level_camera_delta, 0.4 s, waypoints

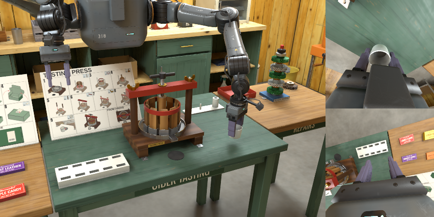R -346 395 1043, 11 94 -33, -94 0 -34, 48. L 312 673 1222, 0 100 0, 62 0 79, 56. Base. Camera 1518, 0 42 91, 100 -1 0

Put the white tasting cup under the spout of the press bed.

R500500500500500500500 L378500421500519500495 B500500500
